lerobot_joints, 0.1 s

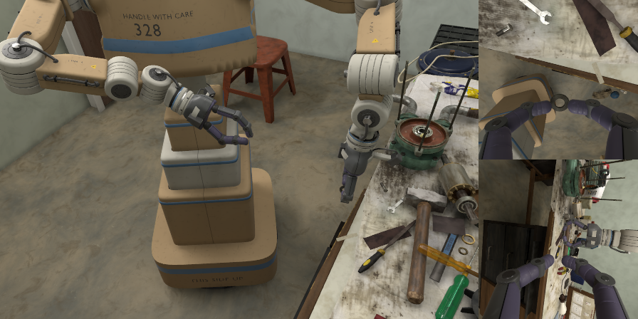R joints 84 6 -105 104 -13 -28 92, 364 170 177, 27 83 -48, 17 45 88, 10, tips 0 -14 145, 0 12 145. L joints 95 42 -109 67 -74 14 -78, 450 389 68, -4 -11 -99, 97 -25 -1, 20, tips 0 21 130, 0 -16 131. Torso joints 430. Camera 1045 195 738, -73 -5 -68, 1 100 -8
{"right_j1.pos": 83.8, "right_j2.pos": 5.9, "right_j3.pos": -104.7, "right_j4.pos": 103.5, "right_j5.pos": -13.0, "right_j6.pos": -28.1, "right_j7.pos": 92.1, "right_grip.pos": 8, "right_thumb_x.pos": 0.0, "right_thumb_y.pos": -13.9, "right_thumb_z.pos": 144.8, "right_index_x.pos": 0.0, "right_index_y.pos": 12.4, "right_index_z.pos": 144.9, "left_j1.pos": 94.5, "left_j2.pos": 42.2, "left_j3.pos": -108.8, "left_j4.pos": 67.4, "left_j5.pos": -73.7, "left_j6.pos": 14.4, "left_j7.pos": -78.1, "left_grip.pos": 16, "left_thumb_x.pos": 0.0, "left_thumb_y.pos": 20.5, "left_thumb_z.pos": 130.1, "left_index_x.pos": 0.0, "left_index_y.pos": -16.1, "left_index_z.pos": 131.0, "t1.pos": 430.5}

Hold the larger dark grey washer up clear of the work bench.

{"right_j1.pos": 83.9, "right_j2.pos": 5.9, "right_j3.pos": -104.7, "right_j4.pos": 103.6, "right_j5.pos": -13.1, "right_j6.pos": -28.1, "right_j7.pos": 92.2, "right_grip.pos": 7, "right_thumb_x.pos": 0.0, "right_thumb_y.pos": -11.1, "right_thumb_z.pos": 143.7, "right_index_x.pos": 0.0, "right_index_y.pos": 8.3, "right_index_z.pos": 143.2, "left_j1.pos": 97.8, "left_j2.pos": 44.2, "left_j3.pos": -109.7, "left_j4.pos": 76.1, "left_j5.pos": -72.4, "left_j6.pos": 21.0, "left_j7.pos": -55.4, "left_grip.pos": 4, "left_thumb_x.pos": 0.0, "left_thumb_y.pos": 16.8, "left_thumb_z.pos": 128.7, "left_index_x.pos": 0.0, "left_index_y.pos": -10.5, "left_index_z.pos": 128.6, "t1.pos": 429.7}
